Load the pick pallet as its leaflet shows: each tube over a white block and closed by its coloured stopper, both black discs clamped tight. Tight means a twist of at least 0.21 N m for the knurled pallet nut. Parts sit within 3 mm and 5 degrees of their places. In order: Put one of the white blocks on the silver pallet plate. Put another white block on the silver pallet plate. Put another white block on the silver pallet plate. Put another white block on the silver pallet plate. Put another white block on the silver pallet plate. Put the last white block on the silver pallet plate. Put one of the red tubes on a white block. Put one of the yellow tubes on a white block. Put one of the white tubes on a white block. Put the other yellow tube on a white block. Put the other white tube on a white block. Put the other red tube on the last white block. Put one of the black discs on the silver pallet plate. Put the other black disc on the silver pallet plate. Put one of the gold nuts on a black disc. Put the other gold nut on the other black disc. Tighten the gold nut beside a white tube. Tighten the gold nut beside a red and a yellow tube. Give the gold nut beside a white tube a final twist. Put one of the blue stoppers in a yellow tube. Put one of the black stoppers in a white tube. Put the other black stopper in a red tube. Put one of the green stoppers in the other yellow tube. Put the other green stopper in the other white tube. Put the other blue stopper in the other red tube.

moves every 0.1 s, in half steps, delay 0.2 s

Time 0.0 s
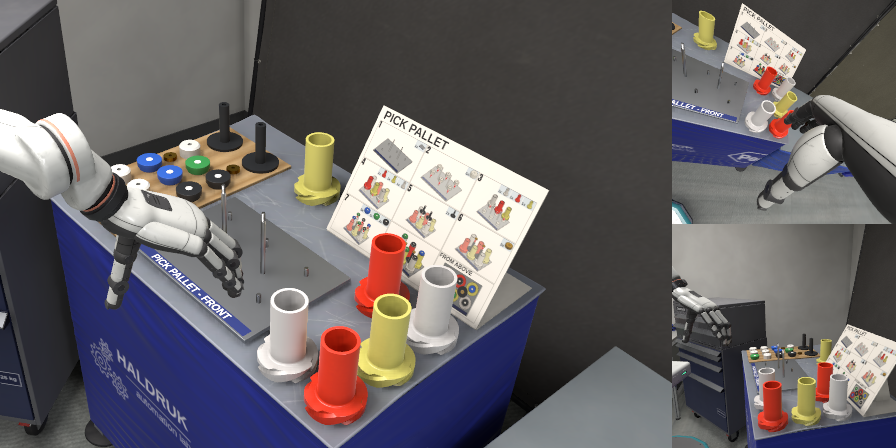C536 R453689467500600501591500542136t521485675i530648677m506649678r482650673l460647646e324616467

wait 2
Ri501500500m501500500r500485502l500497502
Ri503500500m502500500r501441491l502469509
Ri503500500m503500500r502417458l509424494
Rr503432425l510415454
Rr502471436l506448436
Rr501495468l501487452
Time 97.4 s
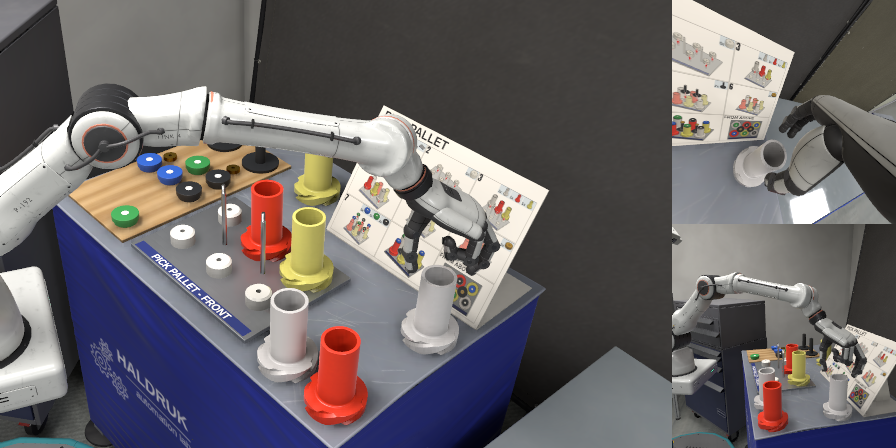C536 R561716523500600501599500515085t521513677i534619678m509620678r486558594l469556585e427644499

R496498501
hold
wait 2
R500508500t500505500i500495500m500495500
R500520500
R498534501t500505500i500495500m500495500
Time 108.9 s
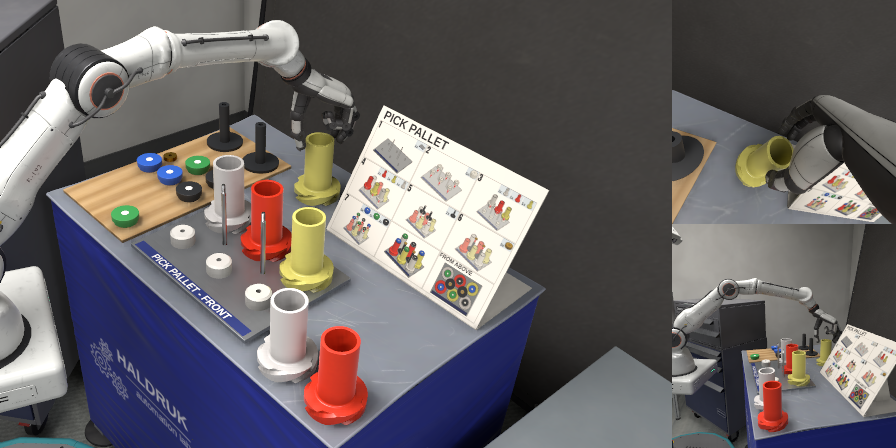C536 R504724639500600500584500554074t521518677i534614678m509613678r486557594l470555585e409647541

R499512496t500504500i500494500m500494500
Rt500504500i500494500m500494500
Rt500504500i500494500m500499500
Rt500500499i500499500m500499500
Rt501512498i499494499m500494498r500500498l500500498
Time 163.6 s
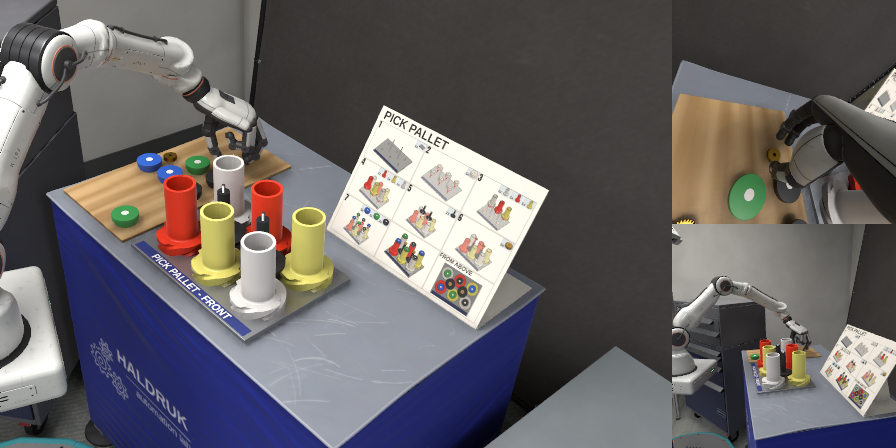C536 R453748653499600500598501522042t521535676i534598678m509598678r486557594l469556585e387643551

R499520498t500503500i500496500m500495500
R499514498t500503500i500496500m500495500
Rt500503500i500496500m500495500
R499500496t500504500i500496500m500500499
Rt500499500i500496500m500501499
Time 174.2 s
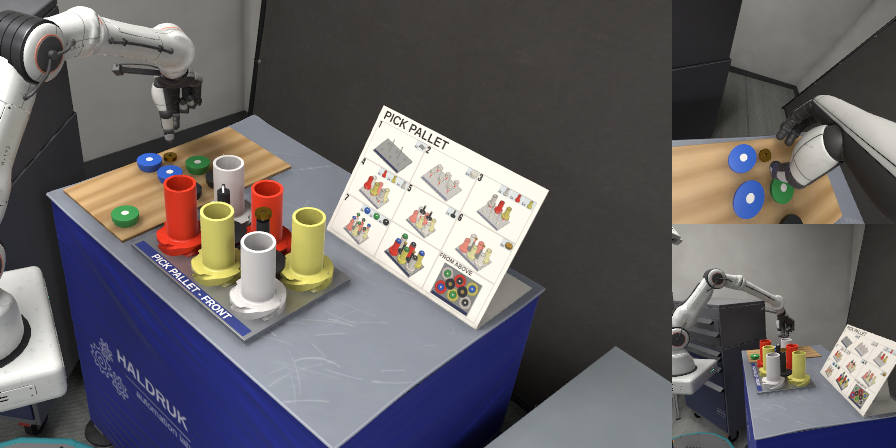C536 R414738662499600498485502599043t521534676i533599678m509599678r486557594l470556584e385634541

R500534500
R501516497
hold
hold
hold
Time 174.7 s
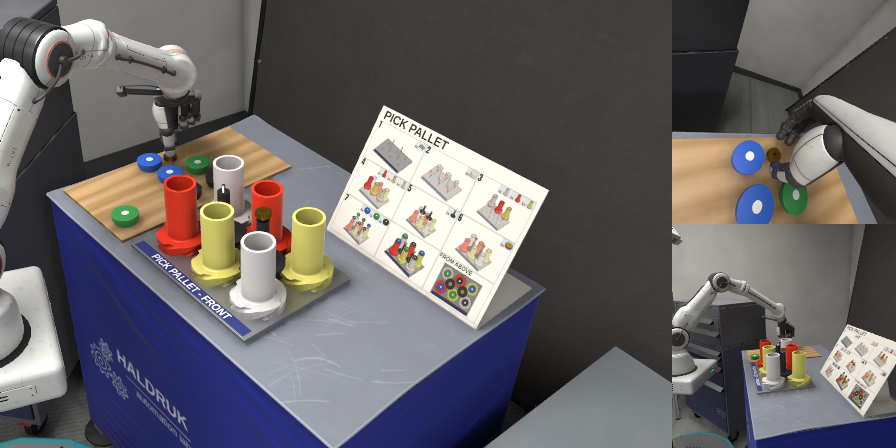C536 R413748663499600500482500598043t521534676i533599678m509599678r486557594l470556584e387639546

R499506496500498500500t501502500i500498500m500497500
R496516495t501504500i500496500m500495500
R497522497m500495500
R499522496t500503500i500496500m500495500
R499516496t500503500i500496500m500495500
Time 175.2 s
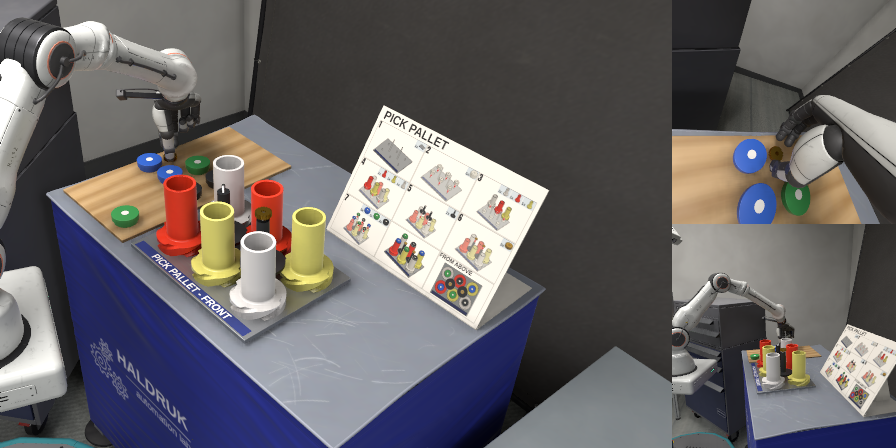C536 R413750663499600500481500598037t521537676i533596678m509595678r486557594l470556584e387639546

R499510498t500503500i500496500m500495500
Rt500503500i500496500m500495500
R499500498t500503500i500496500m500495500
Rt500499500i500496500m500499500
Ri500496500
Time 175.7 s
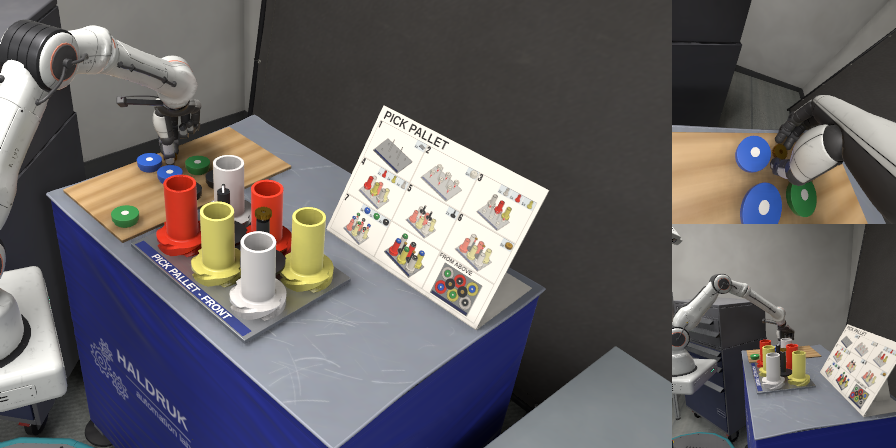C536 R413754663499600500481500598027t522541676i533590678m509588678r486557594l470556584e388641548

Ri500496500m500501499
Ri500501500m500499500
Rt500508499i500498499m500496499r500500499l500500499
Rt501515497i499495498m499492498r500500496l500500496
Rt502520495i499492497m499491496l501500496
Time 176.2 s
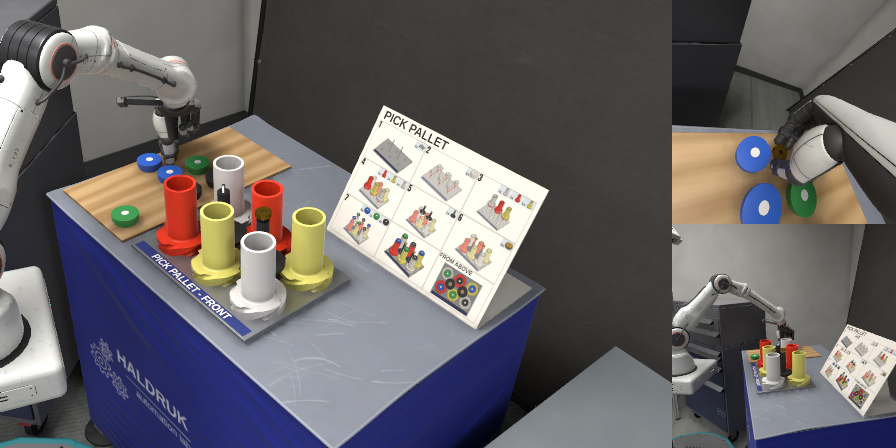C536 R413754663499600500481500598026t522539676i534586678m509588678r486557594l470556584e388641548

Rr500500496l501501496
R499496498t501518495i499491498m500491496r500500496l501501496
R499480498r500500496
R499460498r500501496l500501497
R502432493502502499500r500501496l500501497
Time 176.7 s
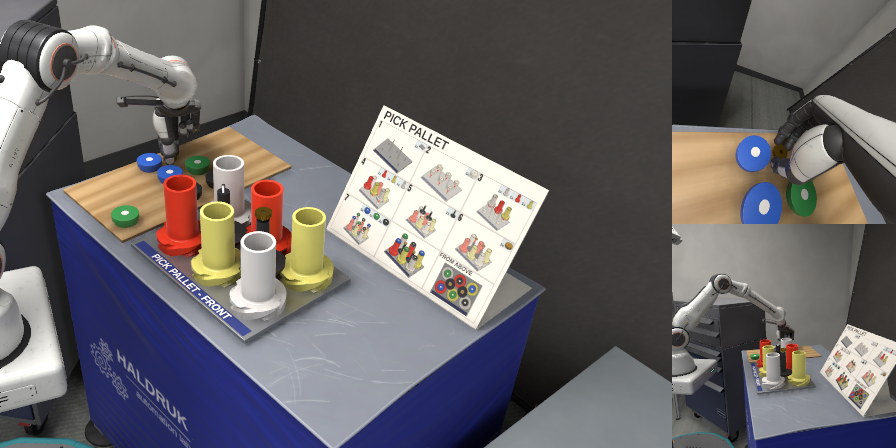C536 R413753663499600500481500598022t522542676i534585678m509586677r486557587l470557578e388640547

R505414485500506500500
R513402472500510500500r499501496l500501497
R520404456500512500500
R530416438498514501500
R539430426498516501500i498492497r500502499l500501499
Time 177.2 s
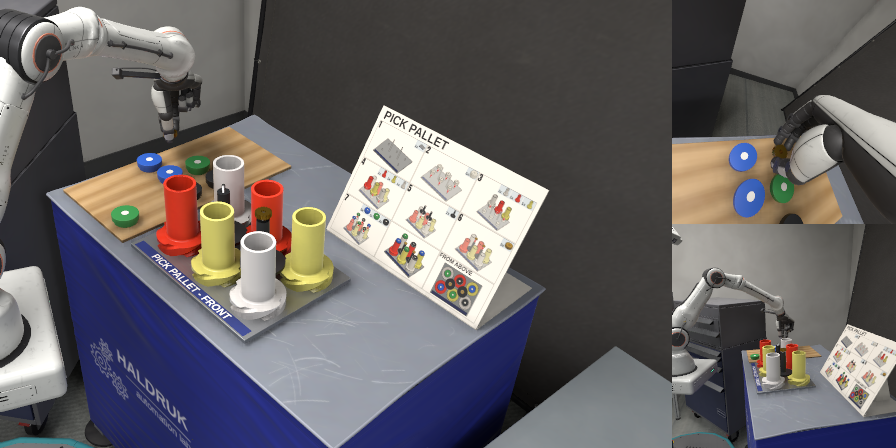C536 R415733659500600501486499599022t522542676i534585678m509586677r486558582l470558574e385633540

R544448416498516501500
R548460405496516501500
R549472403496516501500r499502499
R551476402496518501500
R551478402496518500500
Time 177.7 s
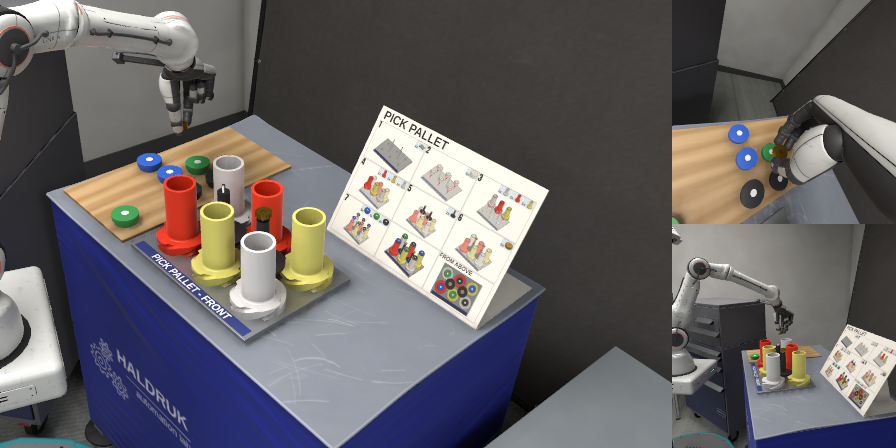C536 R426718637499600501502499600022t522542676i534585678m509586677r486560580l469559572e381623521

R551478402496518500500
R551478402498516501500
R551478402498516501500
R549478403496516500500
R549478403496516500500
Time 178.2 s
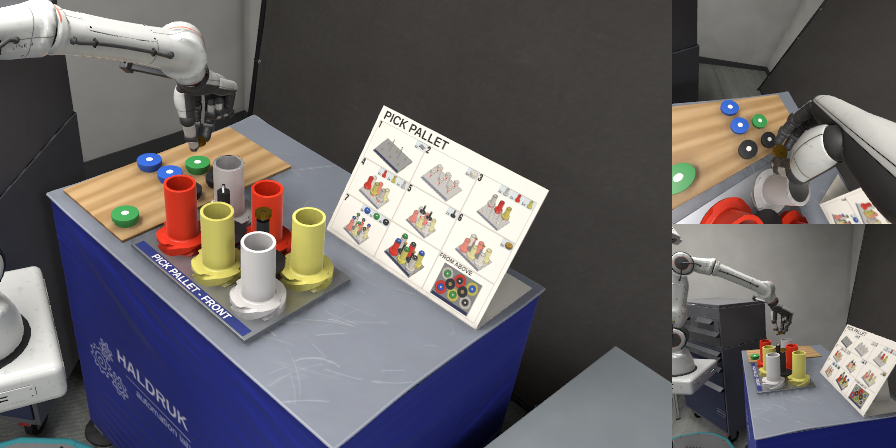C536 R441712611498600502518498598022t522542676i534585678m509586677r485561580l469560572e375617505

R550478405496514500500
R548484410496512501500
R538502424496510501500
R529522445496508500500
R516530468496506500500
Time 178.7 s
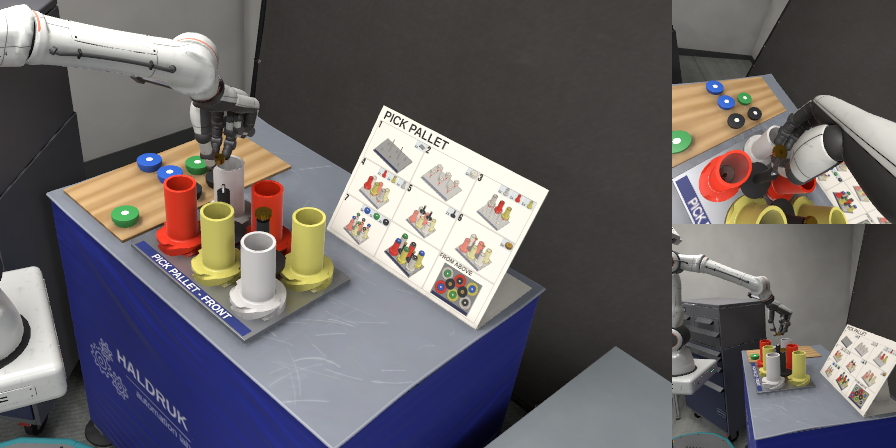C536 R454707587498600502531499595022t522542676i534585678m509586677r485561580l469560572e368616495

R506528487
R500516496
hold
R499500498
hold
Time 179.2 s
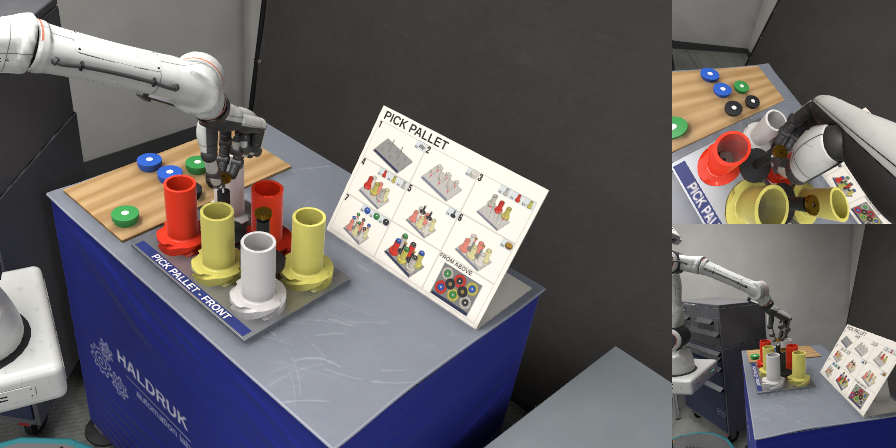C536 R457713581498600500535501594022t522542676i534585678m509586677r485561580l469560572e369616495

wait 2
R499500498
R498502501
R498506501
R499506498
hold
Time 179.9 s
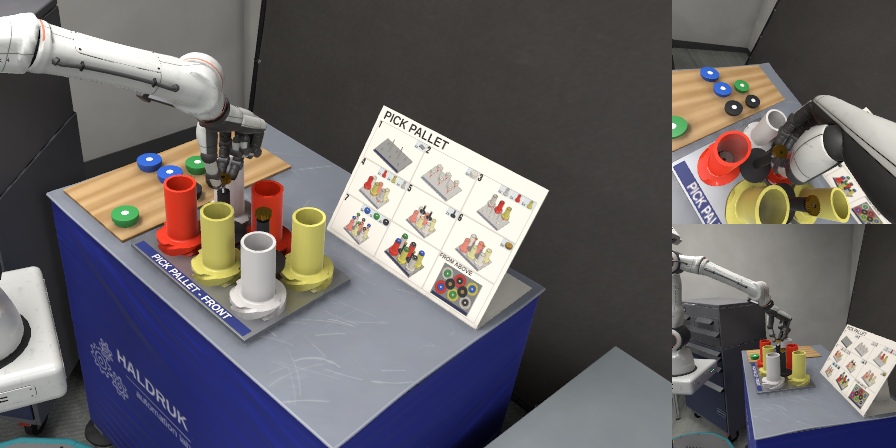C536 R457714581498600500535501594022t522542676i534585678m509586677r485561580l469560572e369616495

R499502498
R497502499
R498500501
R500500500
hold
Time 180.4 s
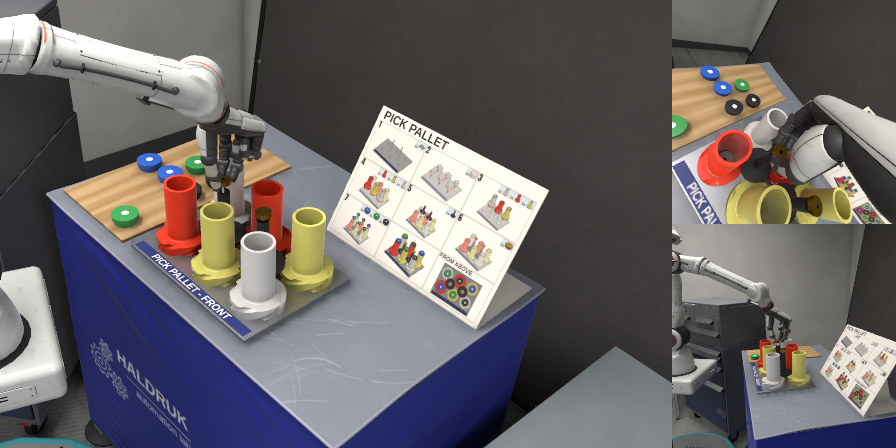C536 R457715581498600500535501594022t521542676i534585678m509586677r485561580l469560572e369616495

R501500497
R500502496
R499504496
R499506498
R499506498
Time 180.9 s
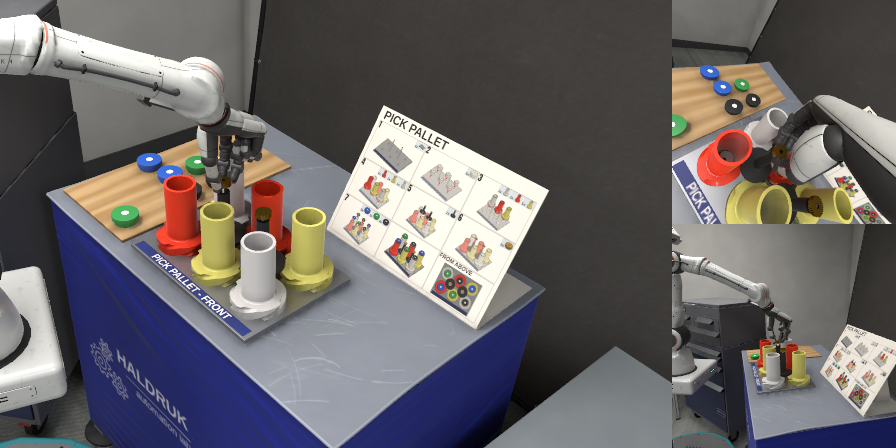C536 R457716581498600500535501594022t521542676i534585678m509586677r485561580l469560572e370616496

R499508498
R499504498500508500500
R499502498500524500500
R499500496500534500500
R499500496500536500500
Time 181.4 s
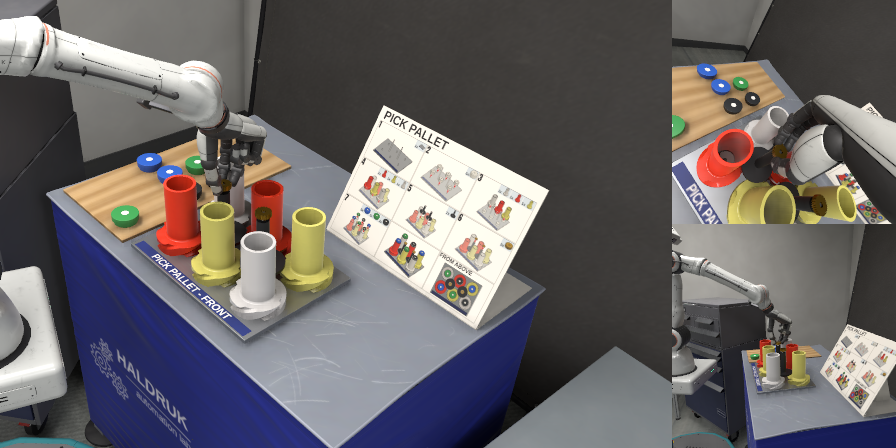C536 R457717581498600500539501592022t521542676i534585677m509586677r485561580l469560572e370616496

R499502496499536498500
R499500496499536498500
R499500498499528498500
hold
hold
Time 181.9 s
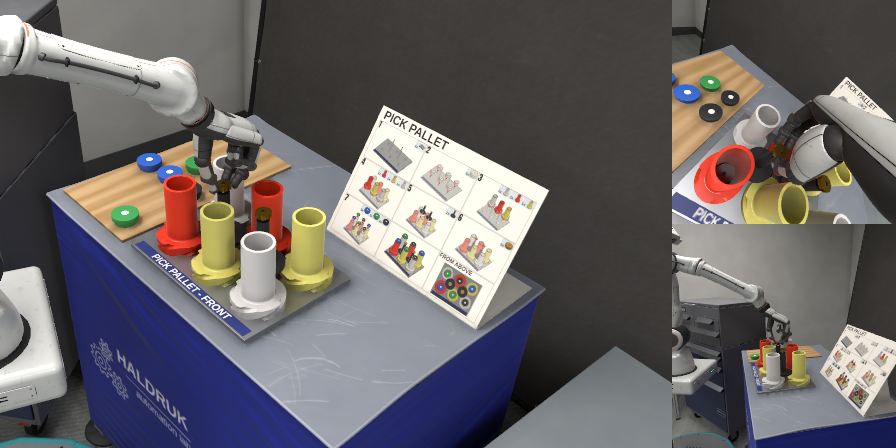C536 R457718581498600501568501574022t521542676i534585678m509586677r485561580l469560572e365615493

R499500498500500500500
hold
Rt503518495m500491497
Rt501509498i499496499m500496499
Rt499500500i500499500m500499500
R499498498t500499500i500501500m500501500
R499496498t500499500i500502500m500501500
R499490496t500498500i500502500m500502500
R499476498t500498500i500503500m500503500
R499468498t500497500i500504500m500504499
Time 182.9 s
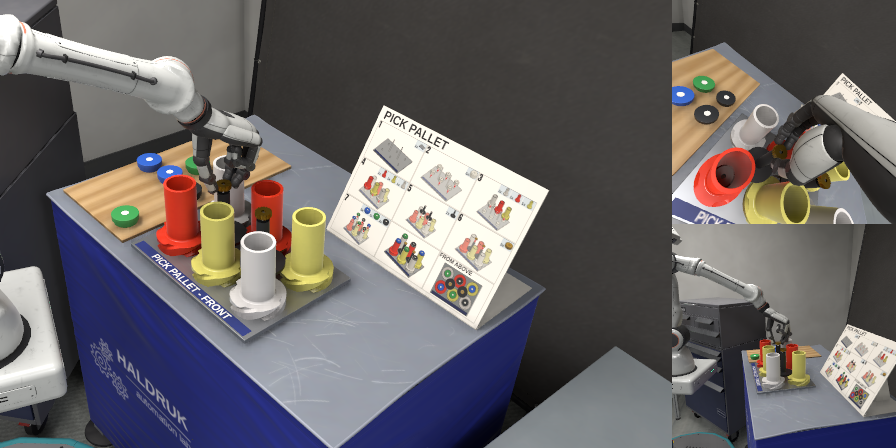C536 R457717581498600500570501571026t521540676i534587678m509589678r485561580l469560572e364615492

R499470498t500499500i500505500m500505499r500499502l500499502
R499480498i500504500r501496505l501498505
Rm500502500r500497509l502496506
R499496498t501500500r500499506l501498507
R499498498i500501500r500500503
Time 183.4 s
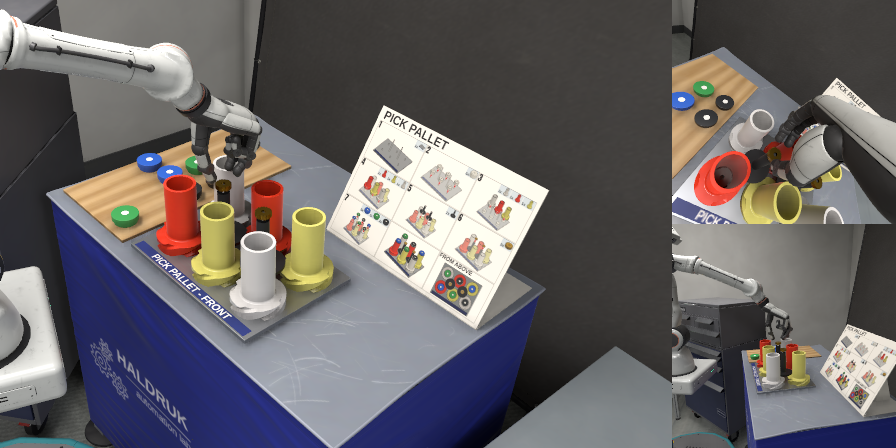C536 R457711581498600500570501571035t521538676i534593678m509594677r486558584l469558576e362615491

Rr500500503l500501504
Rt506503501i500507501m500501501l500500502
Rt538518497i502532501m500520506r500497510l500500503
Rt565546479i504574487m500557505r498510550l500500523
Rt563570456i503585471m498596484r491569578l490530558
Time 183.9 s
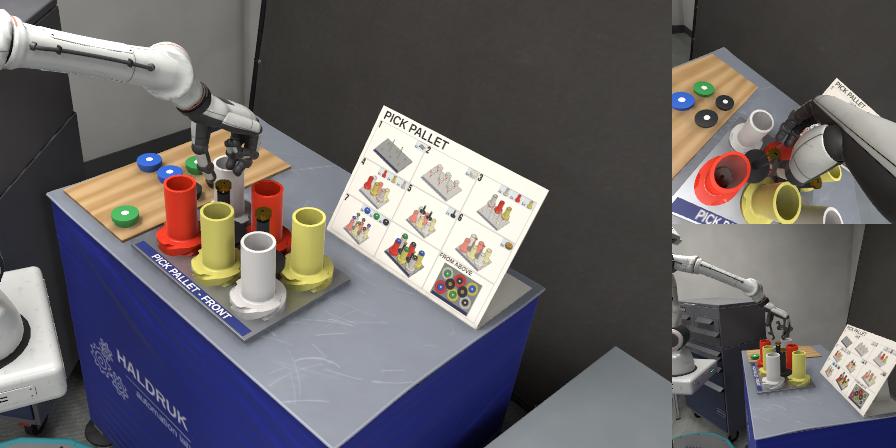C536 R457711581498600500570501571039t535543677i535606679m509600680r486556593l469556583e362615491

Rt527580440i501564466m497587470r490633546l474591552
Rt491565447i500530477m497558466r492628497l471607515
Rt484535471i500512489m499524480l483577481
Rt492510493i500502498m500506494l497527483
Rt498493510i501490509m500465523r501489507l500504497
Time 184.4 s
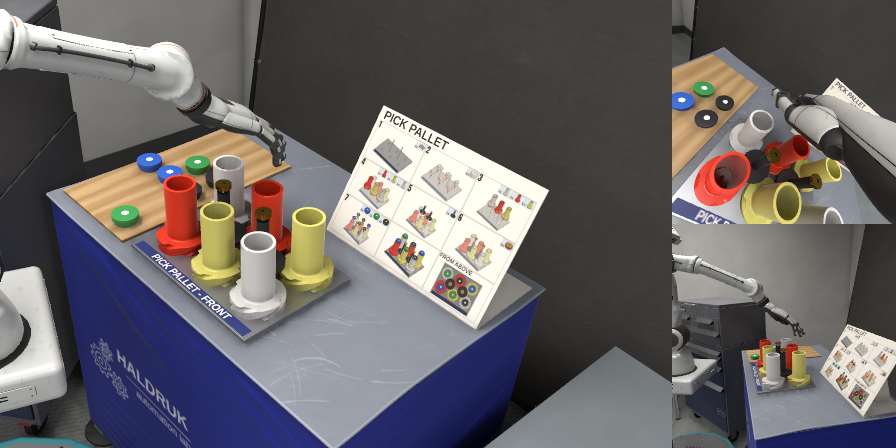C536 R457711581498600500570501571043t589641608i538697645m506712652r475691653l442654638e362615491

Rt490483521i503474521m500386524r504423526l505468519
Rt476475523i503468523m501352467r509365489l518408510
Rt464475517i503476515m501394415r509380430l526392462
Rt476485507i501486507r506440421l517430433
Rt487495500i500490504l510482445
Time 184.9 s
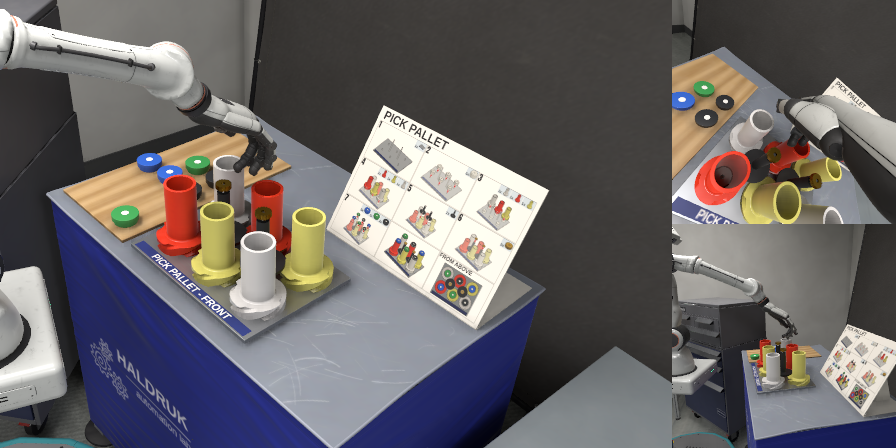C536 R457711581498600500570502571000t559620633i541666668m507559624r485561633l458571634e362615491

Rt499497500m500501493l503501479
Rt500497500r500502492l502501493
R500500489500498500500
R501498474500496500500r500502496l500500499
R502498454500490500500t499499500r500500498
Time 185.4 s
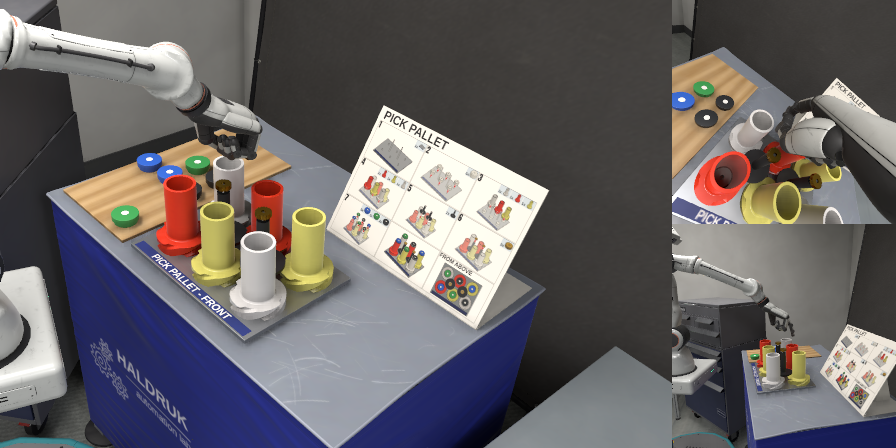C536 R457711581498600500570501572000t547612634i541656672m507557591r486553586l469553578e362615491

R504498430500484500500r500500499
R505502415500478500500
R505502411502474499500
R503514422500476500500
R504536452498480501500
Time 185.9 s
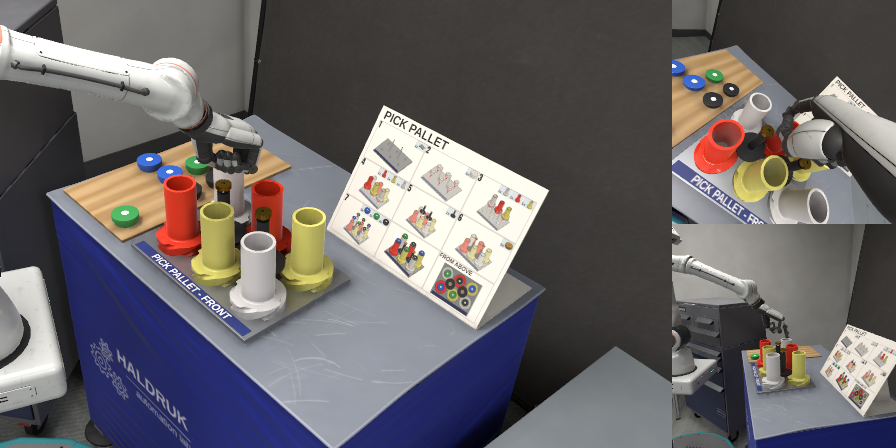C536 R458711565499600501559500581000t546611634i541656672m507557591r486553583l469553577e357616488

R501548478498486501500
R493542492498492501500
R490524495498496501500
R495508498
hold
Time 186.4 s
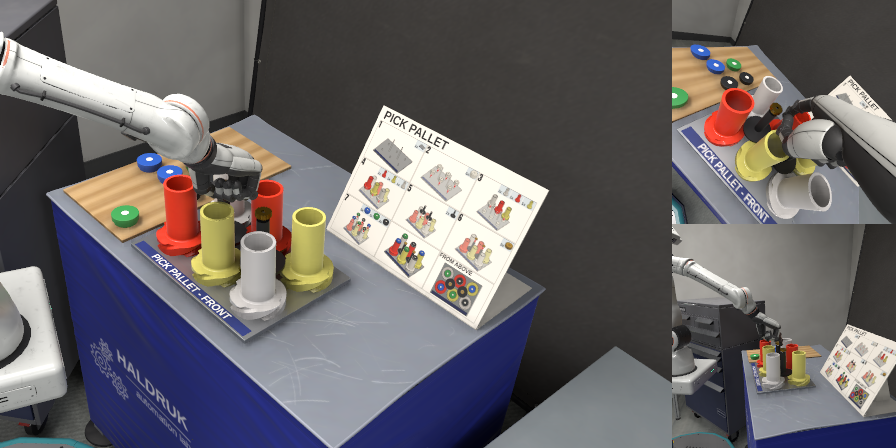C536 R458720556500600501546499589000t546610634i541656672m507557591r486553583l469553577e358615489

hold
R476498487
R454498481500498500500
R447498494
R449500519i503500501
R466500540i503501500
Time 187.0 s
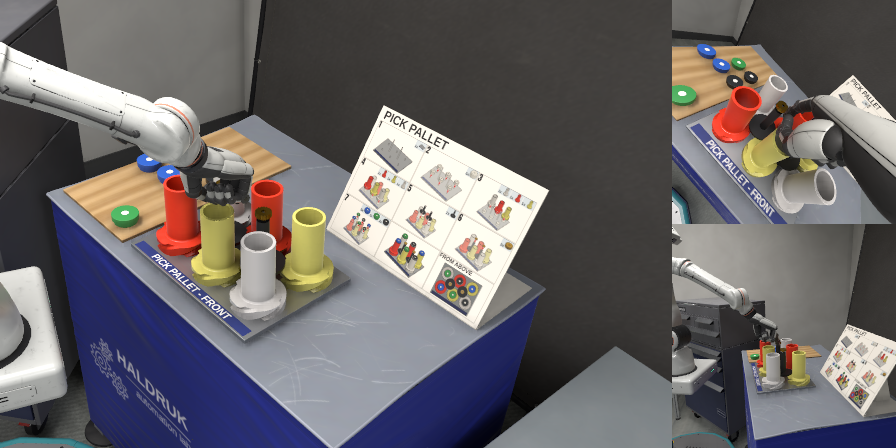C536 R453720553500600501546499589000t546610634i538656672m507557591r486553583l469553577e353616488

R491500550i502503499
R519498546i501505498
R540500532
R550498507
R551498481i497502500
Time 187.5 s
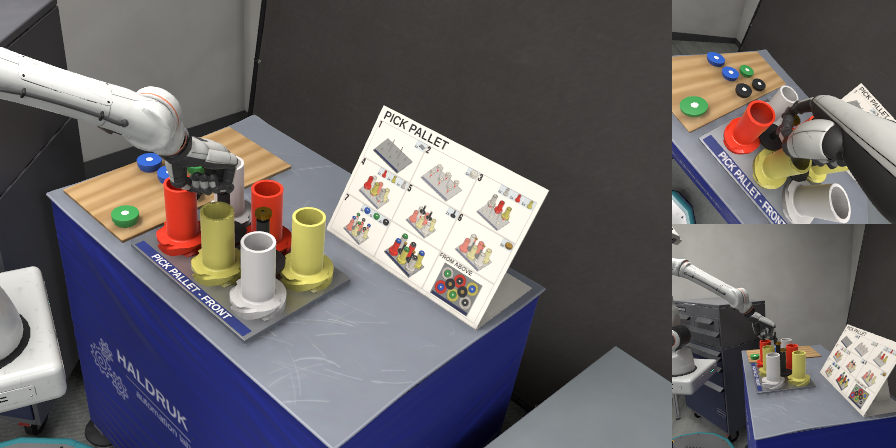C536 R447721563500600500545501589000t546610634i543655673m507557591r486553583l469553577e353616486

R532500458i497499501
R510500445i496497501
R481500449i498493503
R459500464i500492503
R450500491i502494502
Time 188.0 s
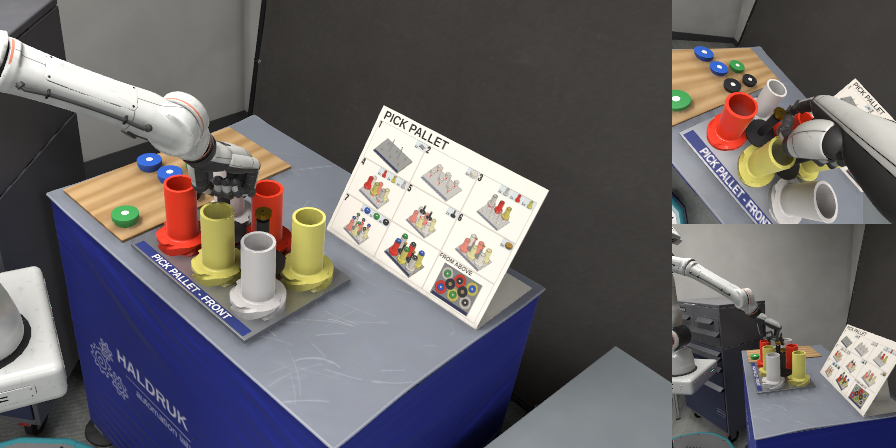C536 R456721556499600501546499589000t546610634i539660671m507557591r486553583l469553577e356616489

R448500515i503495501
R463502539i504500500
R490500548i503502499
R519500546i504504498
R540500532i502504498
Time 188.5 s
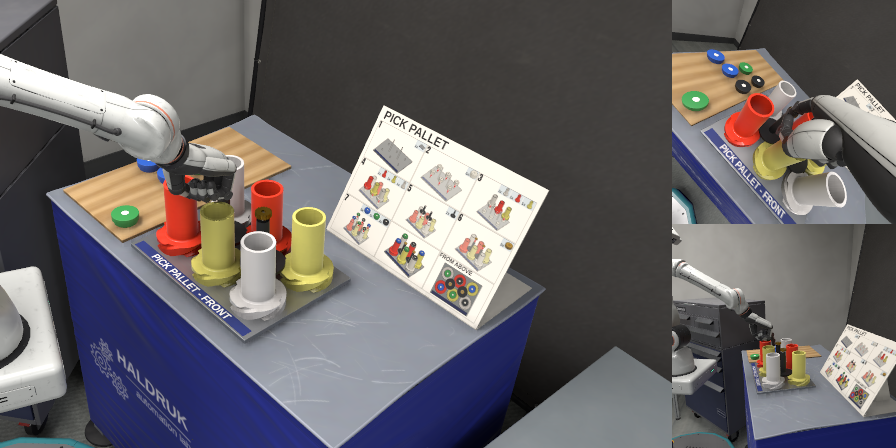C536 R446721557500600501546500589000t546610634i539649674m507557591r486553583l469553577e349617485

R551498505i499504499
R550498479i498504499
R535498457i496500501
R512498445i496497502
R481500449i497495503
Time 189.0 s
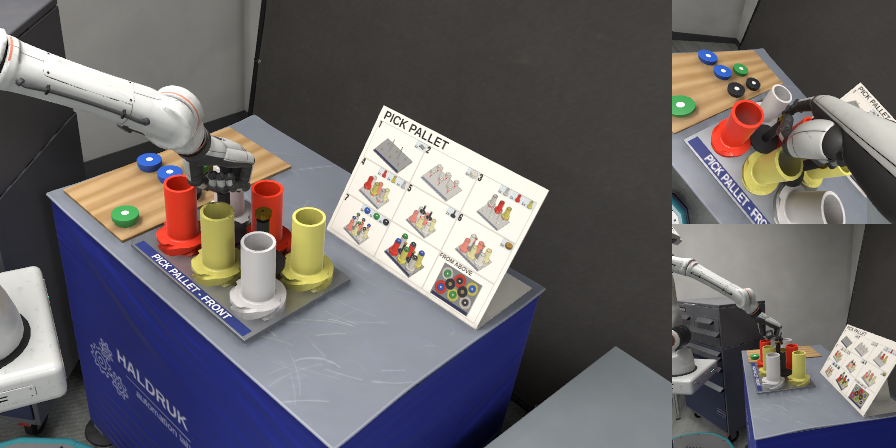C536 R456721562499600500545500590000t546610634i544661670m507557591r486553583l469553577e360615490

R458500462i499493503
R449500489
R448500515i503495502
R463502539i504498500
R490500548i504500499
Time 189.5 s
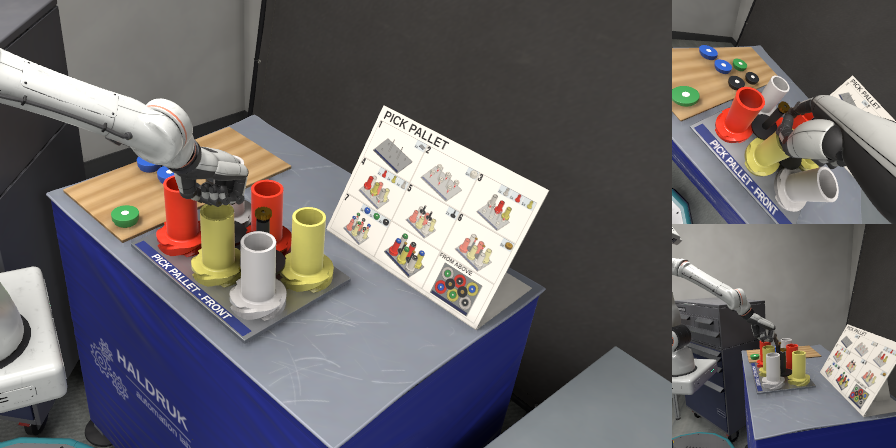C536 R451720553500600501547499588000t546610634i535655673m507557591r486553583l469553577e351616487

R517500547i504503499
R540502532i503505498
R551500507i500506498
R552498479i499506498
R535498457i497502500
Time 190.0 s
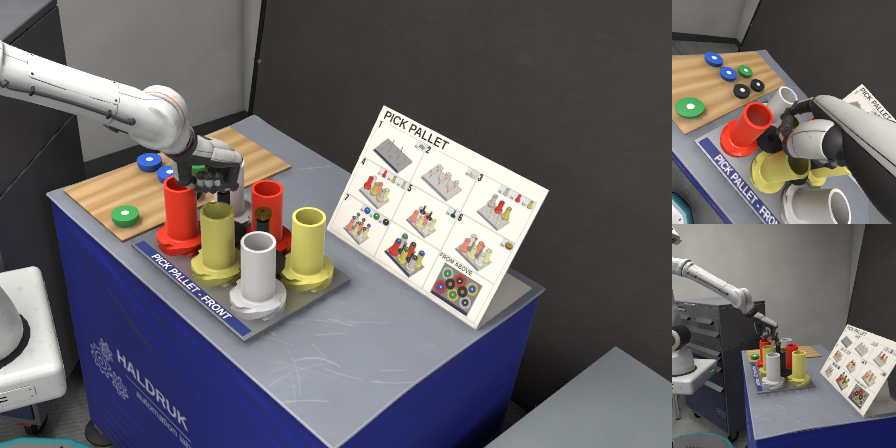C536 R449721564499600500545501589000t546610634i544651674m507557591r486553583l469553577e356616488

R512500445i496498501
R481500447i496495502
R458500460i498494503
R447500490i501493503
R448500515i502493503
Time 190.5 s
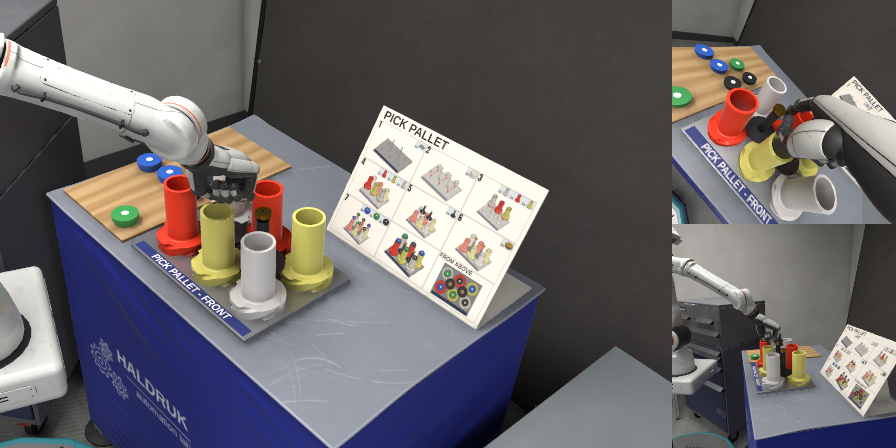C536 R455721555500600501546499589000t546610634i539662670m507557591r486553583l469553577e356616489

R461502540
R489500551i504501499
R519500546i505503499
R542500532i503505498
R551500505i501506498
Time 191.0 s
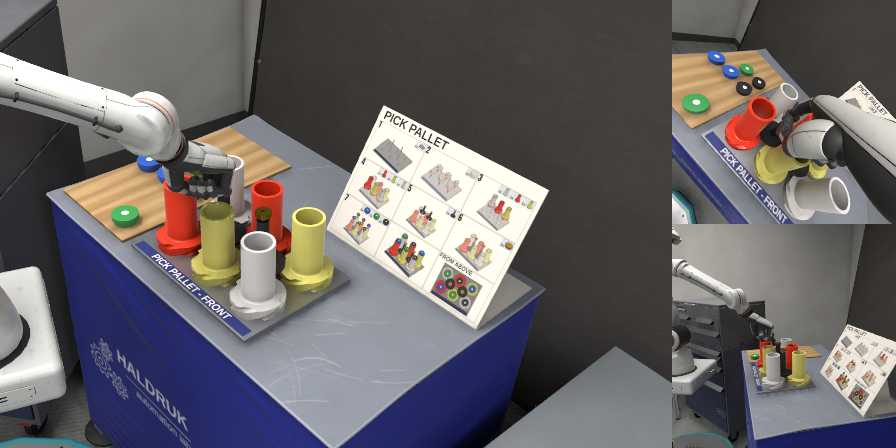C536 R446721562500600500546500589000t546610634i541650674m507557591r486553583l469553577e353616486

R550498479i499506498
R535498457i497502499
R514500446i496497501
R503500461i496495502
hold
